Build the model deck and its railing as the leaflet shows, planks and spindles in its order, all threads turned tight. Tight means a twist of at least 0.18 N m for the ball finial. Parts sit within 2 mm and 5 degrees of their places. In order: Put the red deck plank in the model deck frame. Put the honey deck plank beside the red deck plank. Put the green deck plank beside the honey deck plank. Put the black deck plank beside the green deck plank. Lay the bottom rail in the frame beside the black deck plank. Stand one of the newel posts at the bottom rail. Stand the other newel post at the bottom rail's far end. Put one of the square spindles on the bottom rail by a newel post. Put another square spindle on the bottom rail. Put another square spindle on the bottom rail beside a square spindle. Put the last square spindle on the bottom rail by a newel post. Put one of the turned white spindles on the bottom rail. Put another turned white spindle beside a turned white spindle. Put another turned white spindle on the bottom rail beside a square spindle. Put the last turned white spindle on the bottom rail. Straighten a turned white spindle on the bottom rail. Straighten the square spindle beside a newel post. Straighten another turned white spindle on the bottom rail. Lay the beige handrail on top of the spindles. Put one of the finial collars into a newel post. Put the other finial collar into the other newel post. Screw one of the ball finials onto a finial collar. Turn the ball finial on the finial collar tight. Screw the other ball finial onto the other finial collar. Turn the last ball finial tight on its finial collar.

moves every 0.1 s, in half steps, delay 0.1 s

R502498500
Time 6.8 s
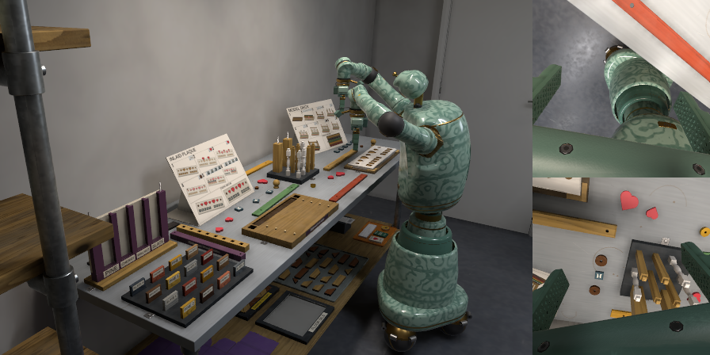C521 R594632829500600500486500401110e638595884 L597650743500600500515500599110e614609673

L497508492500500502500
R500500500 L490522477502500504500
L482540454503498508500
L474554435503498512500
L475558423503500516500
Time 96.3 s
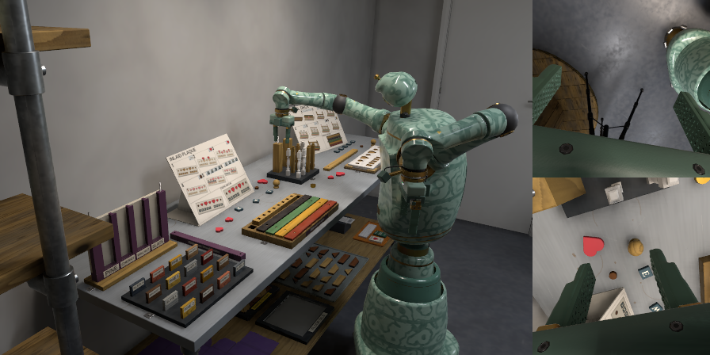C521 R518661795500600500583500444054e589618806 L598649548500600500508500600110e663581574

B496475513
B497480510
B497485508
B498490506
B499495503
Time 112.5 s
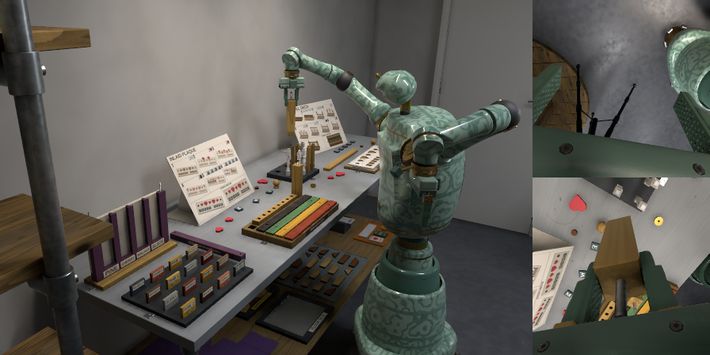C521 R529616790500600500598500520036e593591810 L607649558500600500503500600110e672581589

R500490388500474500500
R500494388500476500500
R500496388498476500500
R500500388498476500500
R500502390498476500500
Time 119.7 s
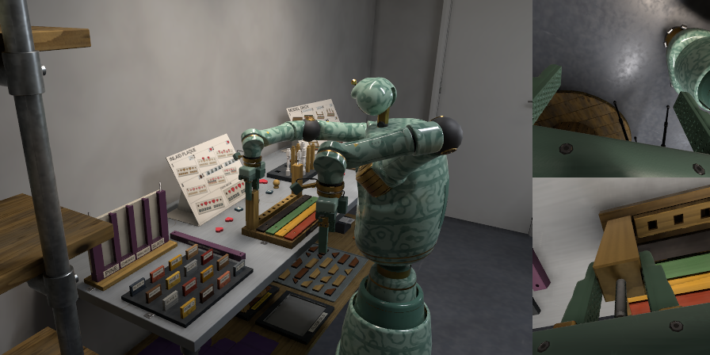C521 R487676658499600500552500585036e542623705 L537649521500600500530500595110e609581534

hold
hold
R500502500500500500515
hold
hold
hold
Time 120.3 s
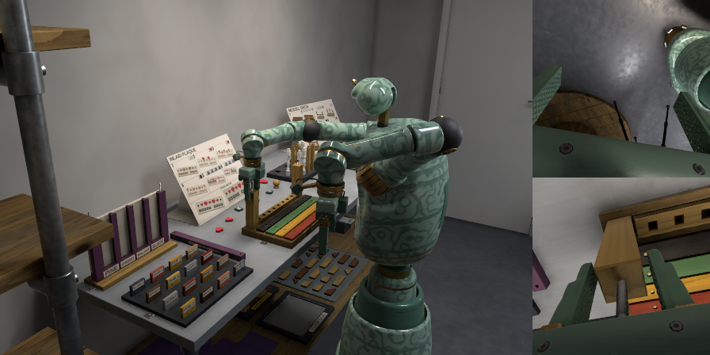C521 R487677658500600500552500585051e542623705 L537649521500600500530500595110e609581534

R502498500
hold
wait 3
R500476500
R500450500
R502426500
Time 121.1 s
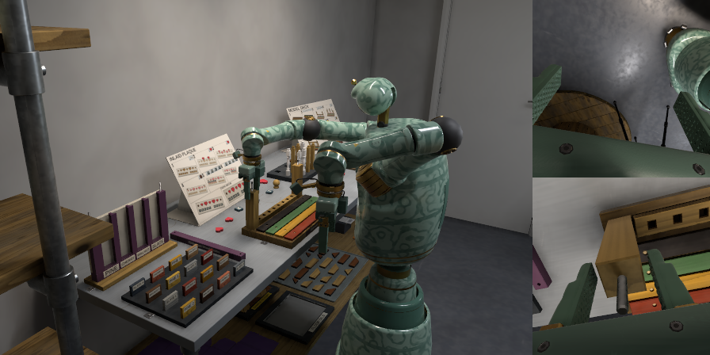C521 R487673658499600500553500585051e542622705 L537649521500600500530500595110e609581534

R503414506500502500500
R511424533500512500500
R522448566500522500500
R530470591500528500500
R533484601500530498482
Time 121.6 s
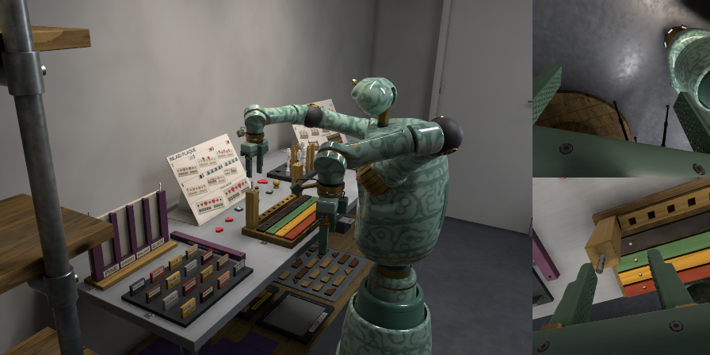C521 R490655668499600501562500579051e544610711 L537649521500600500530500595110e609581534

R535492606500530498500e527506605
R537496606500528498500e533510601
R537498606500528498500
R537498606500528498500
R535498606500528498500
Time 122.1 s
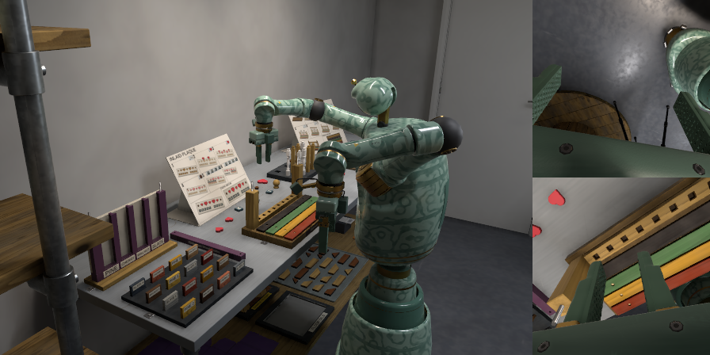C521 R498653696499600500581500559033e552610740 L537649521500600500530500595110e609581534

R535500606500528498500
R537500608502528500500
R537500606502528500500
R535500604500528498500
R535500604500528498500
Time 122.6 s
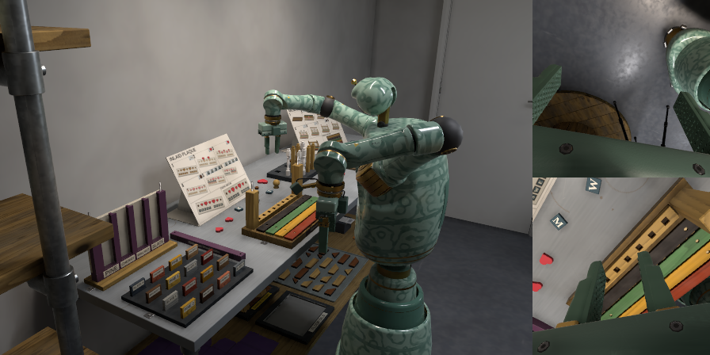C521 R507653725499600501593501536033e567611760 L537649521500600500530500595110e609581534

R535500606500528498500
R535500604500526498500
R535500606502526500500
R535502606502528500500
R535504604500528500500
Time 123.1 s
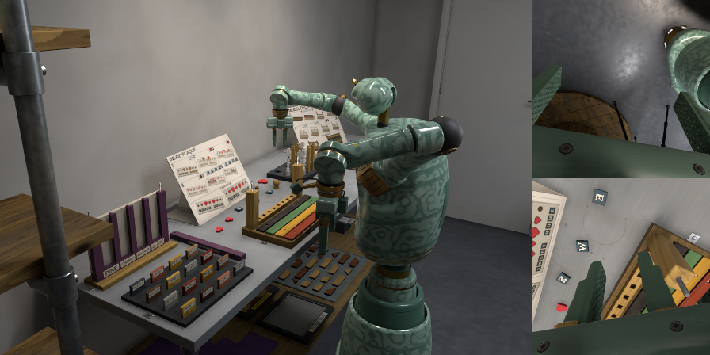C521 R516653754500600500599500511033e582612772 L537649521500600500530500595110e609581534

R535504604500528500500
R535504604502528498500
R535506602502528498500
R535508602502530500500
R535510604502530500500
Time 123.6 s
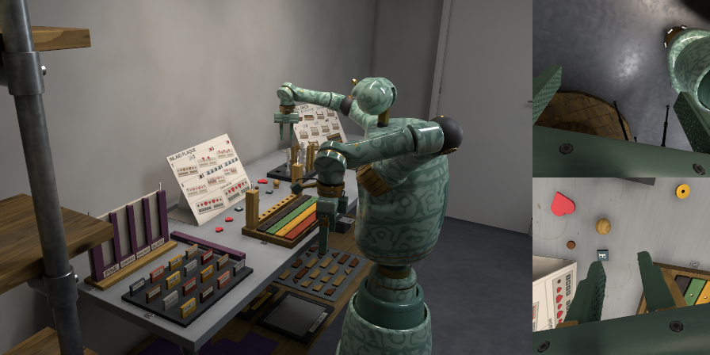C521 R524654783500600500599500484033e594614778 L537649521500600500530500595110e609581534

R535514604502530500500
R533518599502530500500
R532528595502532498500
R528538587502532498500
R517544556502524500500
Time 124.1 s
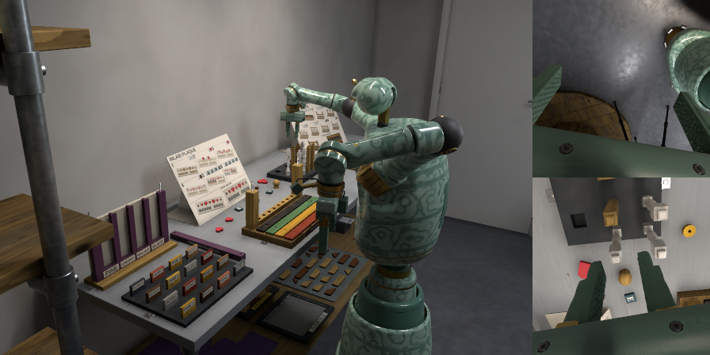C521 R532659808500600500591500458033e597617780 L537649521500600500530500595110e609581534

R508540525502514500500
R501524506
hold
hold
hold
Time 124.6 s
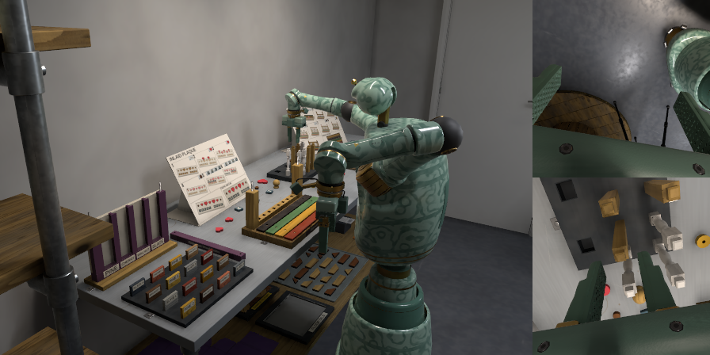C521 R534667816501600501585500447033e596621780 L537649521500600500530500595110e609581534

hold
hold
hold
R498498498
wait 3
R500514500500500502500
R500528500
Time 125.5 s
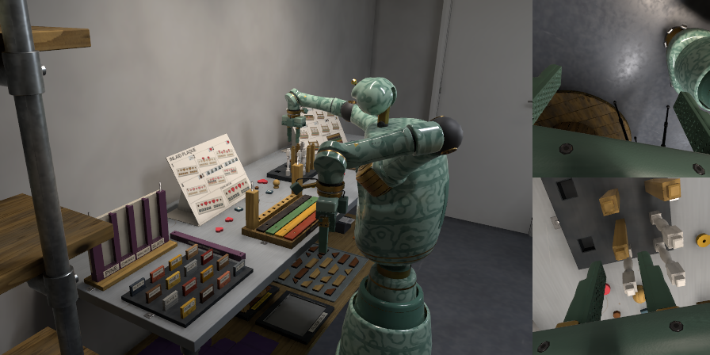C521 R534667815500600501585500447033e596621780 L537649521500600500530500595110e609581534

R502542500
R500548500
R500542500
R500528500
R502514500
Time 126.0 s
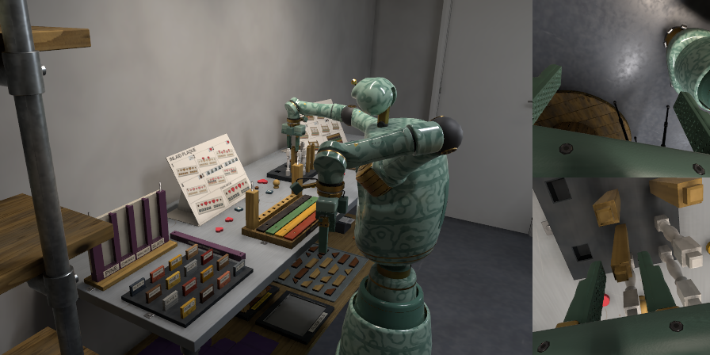C521 R534679815500600500585500447033e597626781 L537649521500600500530500595110e609581534

hold
hold
R500498498500500500477
hold
hold
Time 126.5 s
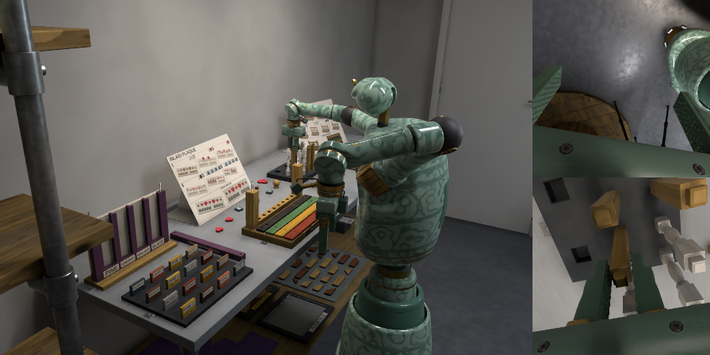C521 R534680815500600501585500447015e598626781 L537649521500600500530500595110e609581534

hold
R500496500
R500482500500500500493
R500466500
R500460500
R502462500
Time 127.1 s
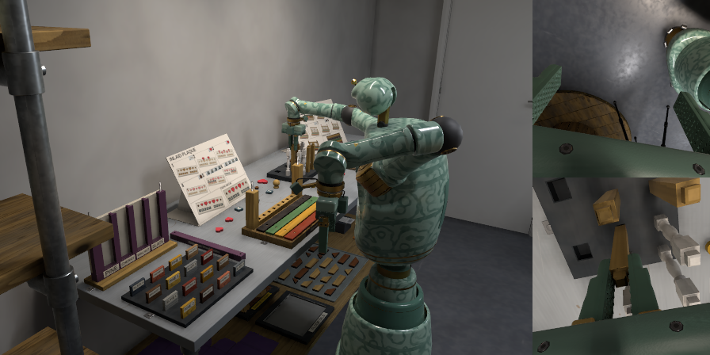C521 R534676815500600500585500447015e597625781 L537649521500600500530500595110e609581534

R502476500
R500492500
hold
hold
R502478500500496500500
